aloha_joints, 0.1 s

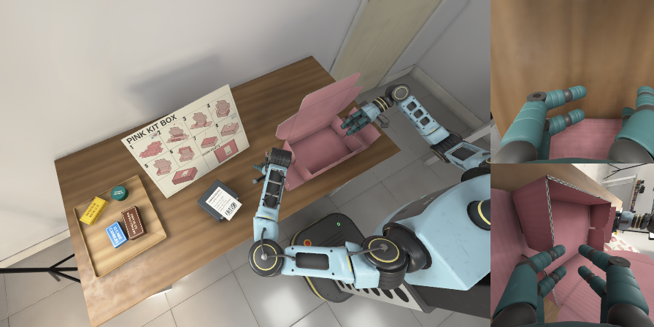R joints 28 35 -19 99 92 -86 -59, 474 -111 99, 1 81 -58, -1 58 81, 17, tips 19 -17 131, 19 17 131, -19 17 131, -19 -17 131. L joints 56 61 -63 109 72 -93 -136, 445 286 21, 0 5 -100, 100 1 0, 65, tips 19 91 116, 19 10 116, -19 10 115, -19 83 121. Torso joints 631. Base. Camera 225 535 898, 36 -21 -91, -48 -88 1
[0.974, 1.066, -1.106, 1.894, 1.253, -1.625, -2.375, 0.58, 0.019, 0.091, 0.116, 0.019, 0.010, 0.116, -0.019, 0.010, 0.115, -0.019, 0.083, 0.121, 0.482, 0.616, -0.336, 1.736, 1.605, -1.497, -1.033, 0.16, 0.019, -0.017, 0.131, 0.019, 0.017, 0.131, -0.019, 0.017, 0.131, -0.019, -0.017, 0.131, 0.631, 0.000, 0.000, 0.000]

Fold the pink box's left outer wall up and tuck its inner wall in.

[0.958, 0.995, -1.141, 1.877, 1.193, -1.619, -2.325, 0.58, 0.019, 0.091, 0.115, 0.019, 0.010, 0.116, -0.019, 0.010, 0.116, -0.019, 0.088, 0.118, 0.458, 0.606, -0.339, 1.716, 1.608, -1.490, -1.061, 0.36, 0.022, -0.040, 0.134, 0.019, 0.017, 0.131, -0.019, 0.017, 0.131, -0.019, -0.035, 0.134, 0.630, 0.000, 0.000, 0.000]
